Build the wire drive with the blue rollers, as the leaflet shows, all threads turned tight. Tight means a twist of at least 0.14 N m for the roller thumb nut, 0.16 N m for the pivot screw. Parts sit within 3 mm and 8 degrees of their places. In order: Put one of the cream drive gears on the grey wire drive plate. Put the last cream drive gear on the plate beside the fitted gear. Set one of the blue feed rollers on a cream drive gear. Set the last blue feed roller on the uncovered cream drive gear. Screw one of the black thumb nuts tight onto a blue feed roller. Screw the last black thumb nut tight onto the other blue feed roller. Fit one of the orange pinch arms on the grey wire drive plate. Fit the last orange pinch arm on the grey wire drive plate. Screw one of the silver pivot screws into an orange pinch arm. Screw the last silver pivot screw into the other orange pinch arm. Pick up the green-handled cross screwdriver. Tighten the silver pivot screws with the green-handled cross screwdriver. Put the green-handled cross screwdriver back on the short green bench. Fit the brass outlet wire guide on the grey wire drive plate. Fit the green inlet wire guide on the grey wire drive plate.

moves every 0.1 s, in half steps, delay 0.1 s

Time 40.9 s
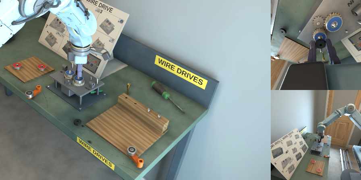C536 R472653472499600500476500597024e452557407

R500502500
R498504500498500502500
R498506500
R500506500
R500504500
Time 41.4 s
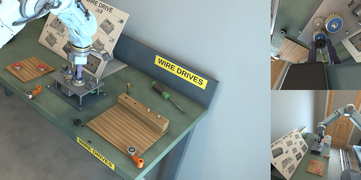C536 R471654472498600499476500597024e452558408

R500504500
hold
R500504500
R500504500
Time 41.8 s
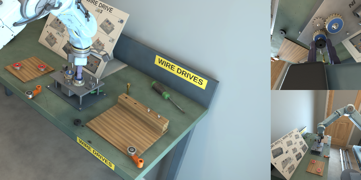C536 R471655472498600499476500597024e452558408

R500504500
R500504500
R500504500
R500504500
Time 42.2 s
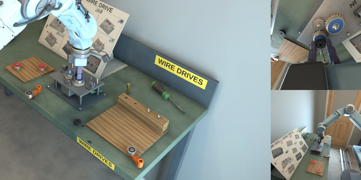C536 R471656472498600499476500597024e452559408

hold
R500502500
hold
hold
R498502498498528498500
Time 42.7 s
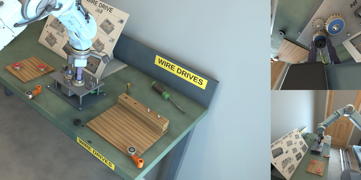C536 R471656472498600499476500597024e453559408

R494502499498558498500
R492502500498584498500
R490502502498602498500
R489502504496608499500
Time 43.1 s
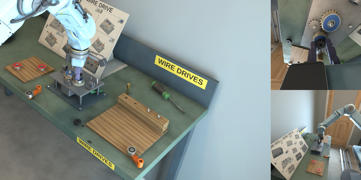C536 R471656472499600500505500600024e449557410

R491502506496608499500
R491502508496610501500
R493502507496612501500
R496502509496610501500
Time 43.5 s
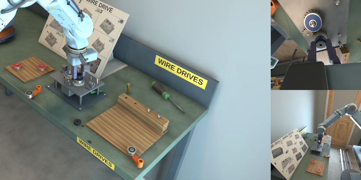C536 R468656473499600500576501565024e442555415

R498502509496610501500
R500504510496610501500
R502504510496610501500
R503504507496610499500
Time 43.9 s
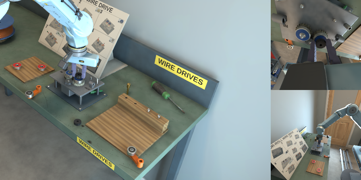C536 R468656476499600500597501478024e435556421

R505504507496610499500
R507504505498610498500
R509504504498610500500
R510504500496610501500
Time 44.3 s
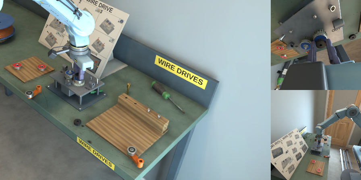C536 R469656477499600500550500413024e428558427

R510504500496610499500
R509504496496610499500
R509504494498610498500
R509504492498608498500
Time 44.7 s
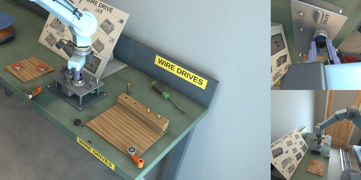C536 R472656478499600500479499402024e422561432

R508504490496610501500
R506504489496610501500
R504504489496608499500
R502504489498592498500
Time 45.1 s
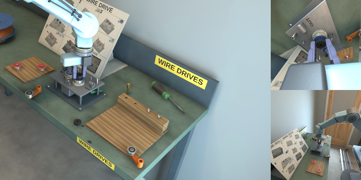C536 R474656476499600500409499458024e416564437

R500504492498570500500
R501504494498538500500
hold
R502504498500502500500
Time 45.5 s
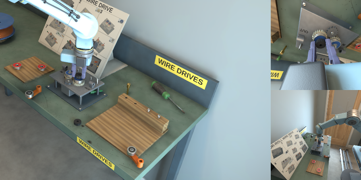C536 R474656474499600499400499509024e412567441

hold
hold
R500500500500500500500
hold
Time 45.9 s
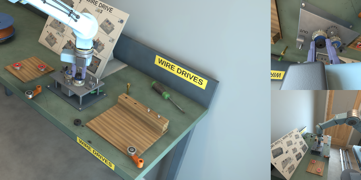C536 R474656474499600500401499511024e412567441

hold
hold
R500500500500500500510
R500500500500500500508
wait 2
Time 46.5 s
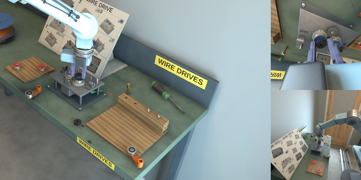C536 R474656474499600500401499511032e412567441

R500500500500496500500
R503502504500474500500
R505504507500446500500
R504504509500418502500
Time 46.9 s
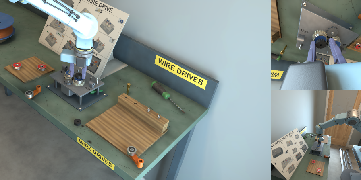C536 R474657475499600500400499503032e412567440

R498500513502396502500
R492498514502386502500
R490500512502384502500
R487500508502384502500
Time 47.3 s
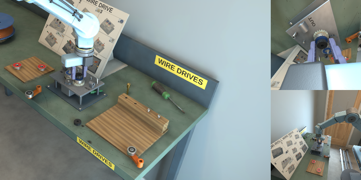C536 R474657477499600499424499435032e419563436

R485498507502384502500
R484498503502384502500
R484500499502384502500
R485500495502384500500
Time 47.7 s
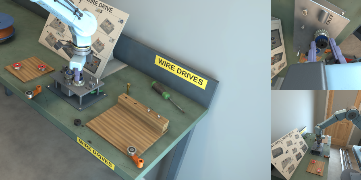C536 R471657479499600499501500400032e425560431

R484500493502384500500
R488500490502384502500
R490500488500382502500
R493498487502384502500
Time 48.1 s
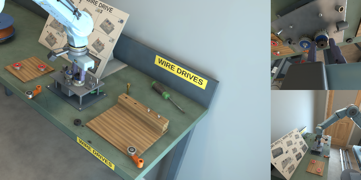C536 R468657477499600499578501437032e431557424

R495500485502384502500
R501500484502384502500
R503500485502384502500
R508500486502384502500
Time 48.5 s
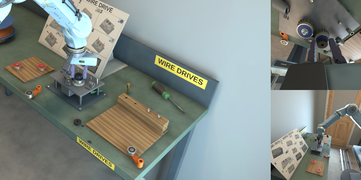C536 R467657474499600499598501519032e438555418

R510500488502384502500
R510500490502400502500
R509500494502418500500
R508500499502450500500
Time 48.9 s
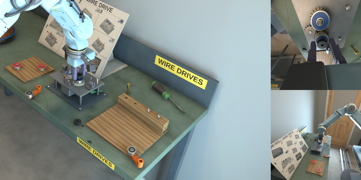C536 R469657471499600499552502585032e446556412

R505500503500482500468
R501500506
hold
hold
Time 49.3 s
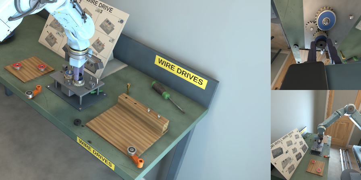C536 R470657472499600499532501595025e448557411

R498500498500502502500
R496500501500524500500
R494500501498554500500
R491500504498582500500
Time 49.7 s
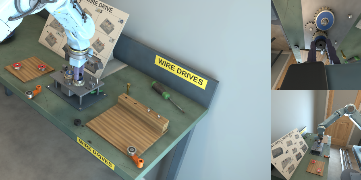C536 R470657472499600499539501592024e448557411

R491500506498602498500
R492500510496614499500
R494502511496618501500
R496502513498620500500
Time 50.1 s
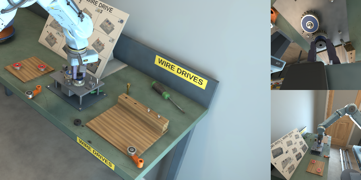C536 R468657473499600499589501545024e441556416

R498502513498620498500
R502502512496620501500
R506502511498618500500
R508502509498618498500
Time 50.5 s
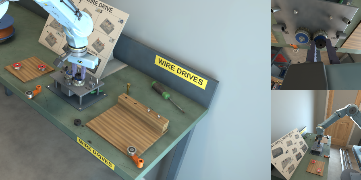C536 R468657476499600499591501458024e434556422

R510502508498618498500
R511502504498618498500
R513502502498618498500
R514504499496620499500
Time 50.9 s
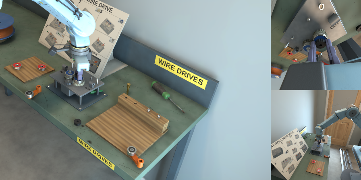C536 R470657478499600500524500403024e427558428

R513504495496618499500
R513504493498618498500
R510504490498620498500
R510504488496618499500
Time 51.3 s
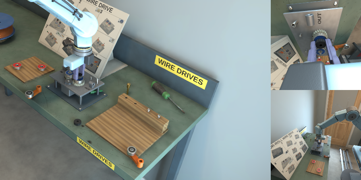C536 R473657477499600500440499420024e421562434

R508504486496618499500
R505504485496618499500
R501504486498618498500e459528530
R499504484498618498500
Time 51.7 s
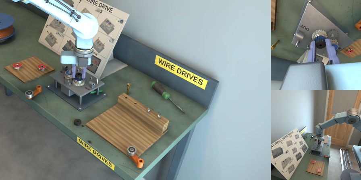C536 R474657475499600500400499497024e414566439

R497504484496618499500
R495502487496604499500
R496502491498586498500
R499502492498554498500
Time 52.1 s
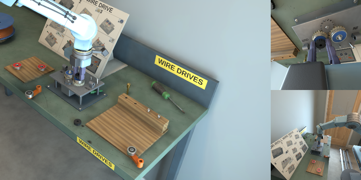C536 R473657473498600500432499573024e405572445

hold
hold
R500500500500500500500
hold
hold
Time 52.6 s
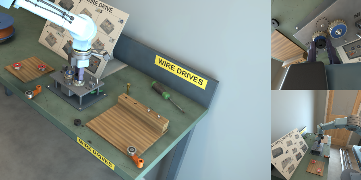C536 R472657472498600500451499587024e403574447

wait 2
R502500500500500500510
R502500500500500500508
R500500500
hold
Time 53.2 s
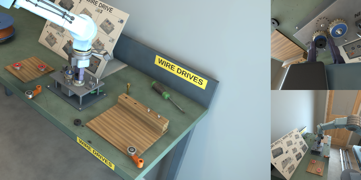C536 R472657472498600500451499587032e403574447

R502500498498484498500
R507502497498456498500
R512502500500428500500
R511502506502404502500
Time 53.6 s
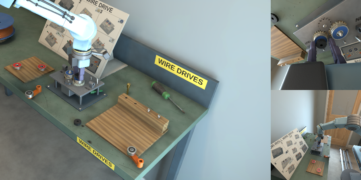C536 R473657472499600499439500579032e404573446

R508500511502390502500
R505500515500386502500
R501500516500386502500
R497500517502386502500
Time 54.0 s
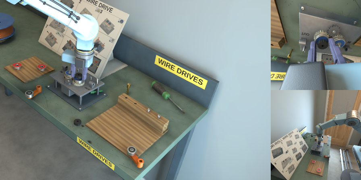C536 R475657474499600499401499513032e412568441

R495500515503386504500
R492500514502386502500
R490500510502388502500
R487498508502388502500
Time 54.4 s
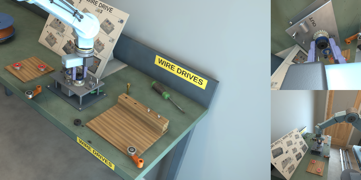C536 R474657477499600500425499433032e420563436

R487500507500386502500
R484500503500386502500
R484498499502386502500
R485500495502388502500
